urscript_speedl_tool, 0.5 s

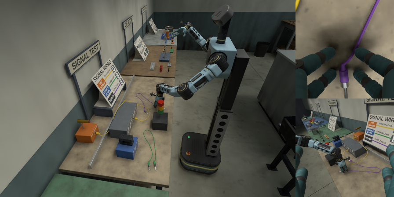R 282 431 1643, -58 16 -80, -77 21 60, 112, tips 19 -66 131, 19 66 131, -19 66 131, -19 -66 131. L 73 956 1185, -11 99 5, 45 0 89, 26, tips 18 21 131, 19 -21 131, -19 -20 131, -19 21 131. Base. Camera 973, -1 59 81, 100 3 0

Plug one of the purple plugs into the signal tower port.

speedl(in_tool([0.000, 0.000, 0.000, 0.00, 0.00, 0.00]), a=5) # right
rq_move(0) # right
set_thumb([0.000, 0.000, 0.000]) # right
set_index([0.000, 0.000, 0.000]) # right
set_middle([0.000, 0.000, 0.000]) # right
set_ring([0.000, 0.000, 0.000]) # right
speedl(in_tool([0.000, 0.000, 0.000, 0.00, 0.00, 0.00]), a=5) # left
rq_move(219) # left
set_thumb([0.000, -0.011, 0.000]) # left
set_index([0.000, 0.012, -0.001]) # left
set_middle([0.000, 0.007, 0.000]) # left
set_ring([0.000, -0.009, 0.000]) # left
set_base([0.000, 0.000, 0.000])
